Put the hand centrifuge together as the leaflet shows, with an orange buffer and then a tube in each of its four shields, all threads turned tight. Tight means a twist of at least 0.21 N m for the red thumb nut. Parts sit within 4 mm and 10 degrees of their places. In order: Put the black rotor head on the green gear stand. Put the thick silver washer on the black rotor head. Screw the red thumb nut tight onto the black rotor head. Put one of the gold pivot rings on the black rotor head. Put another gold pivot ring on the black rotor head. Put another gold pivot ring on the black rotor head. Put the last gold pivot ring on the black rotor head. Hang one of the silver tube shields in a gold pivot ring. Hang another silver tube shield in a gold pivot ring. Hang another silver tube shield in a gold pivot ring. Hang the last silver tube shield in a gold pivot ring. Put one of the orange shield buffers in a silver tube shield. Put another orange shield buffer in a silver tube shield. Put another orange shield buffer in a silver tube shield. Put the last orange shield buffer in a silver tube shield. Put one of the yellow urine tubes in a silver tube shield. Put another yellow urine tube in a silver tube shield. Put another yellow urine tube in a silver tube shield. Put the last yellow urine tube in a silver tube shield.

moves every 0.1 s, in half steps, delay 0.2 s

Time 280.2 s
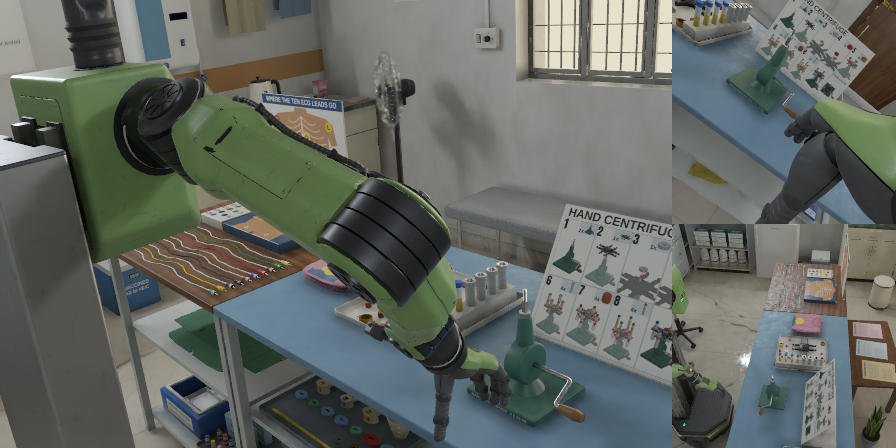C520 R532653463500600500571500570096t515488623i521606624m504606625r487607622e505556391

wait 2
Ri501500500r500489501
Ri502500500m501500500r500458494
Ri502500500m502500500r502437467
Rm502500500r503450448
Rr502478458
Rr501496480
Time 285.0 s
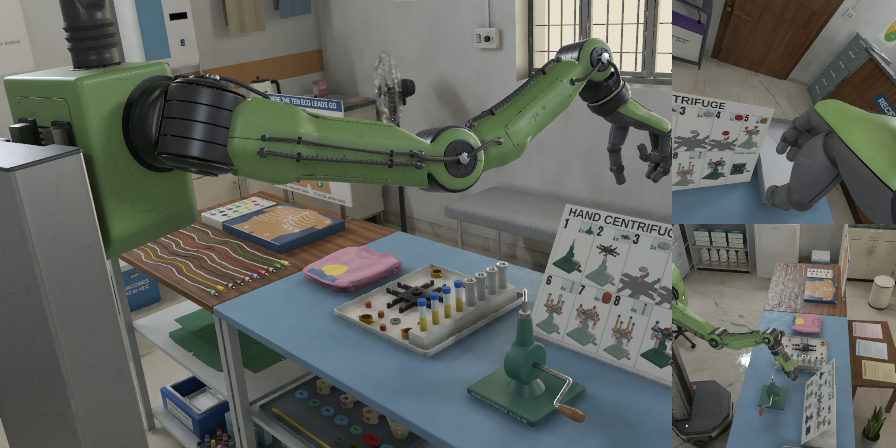C520 R614590537500600500599500515039t515520624i523574625m506573625r490540566e530565498

R497500503 B500500582
B500500584
B500500584
R499498499 B500500582
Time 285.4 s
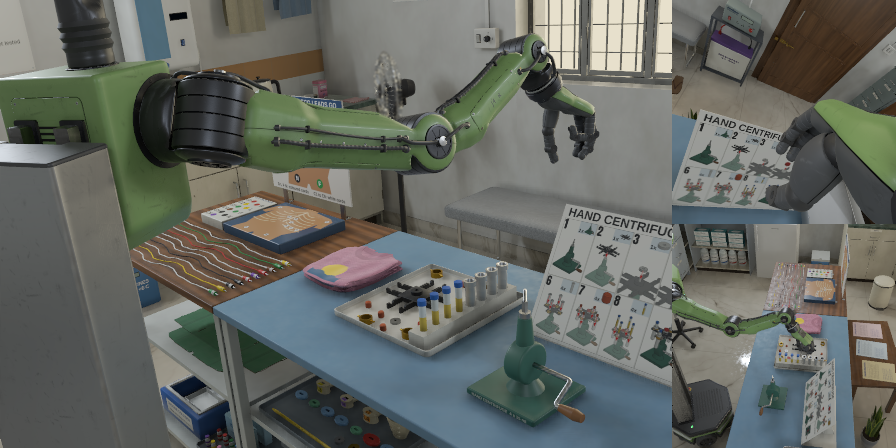C520 R595590581500600500593500537039t515520624i523574625m506573625r490540566e522565525

B500500579
B500500573
B500500567
B500500558
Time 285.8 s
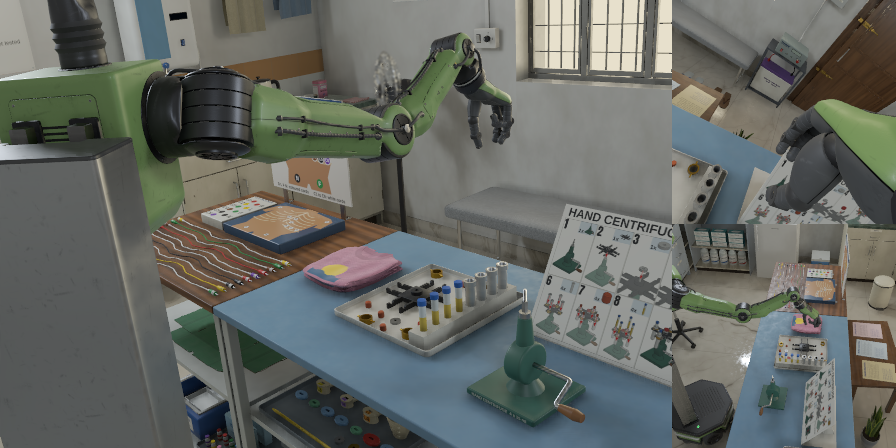C520 R569589616500600500583500555039t515520624i523574625m506573625r490540566e511565543

R501500499500500500500 B500500549
B500500539
R503498497 B500500528
B500500517
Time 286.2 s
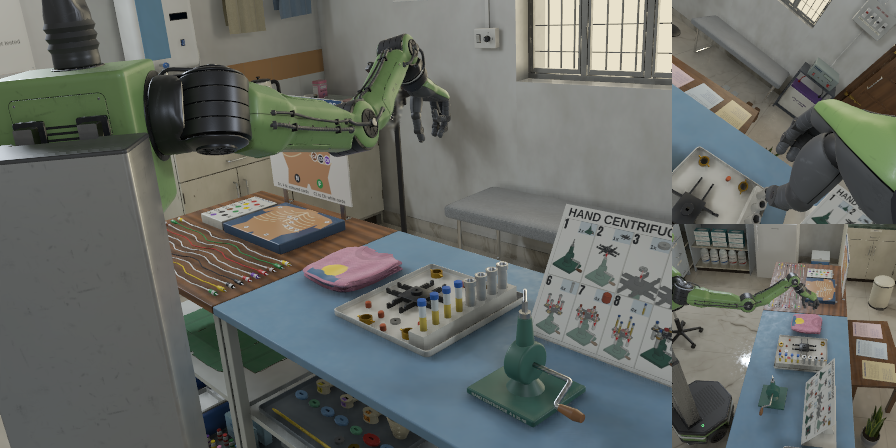C520 R542590641500600500573500569039t515520624i523574625m506573625r490540566e498565559

R504498498
R504500498
hold
hold
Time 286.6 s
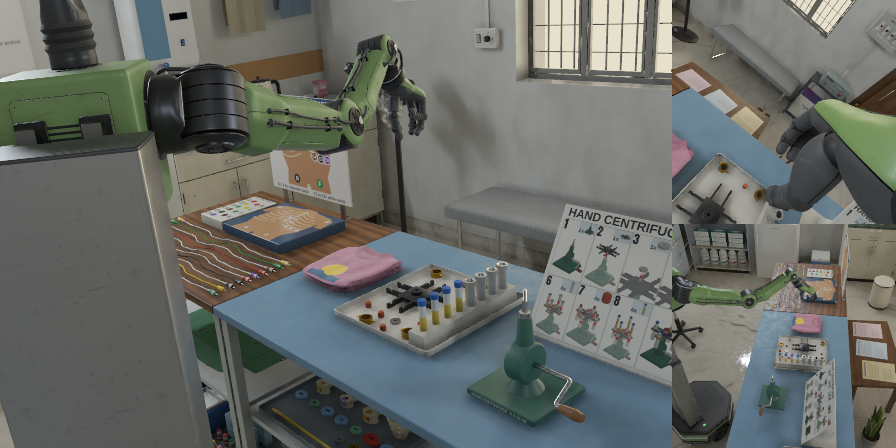C520 R533589648500600500569500573039t515520624i523574625m506573625r490540566e493565564

hold
hold
R500500500500500500500
R500506500e500506500
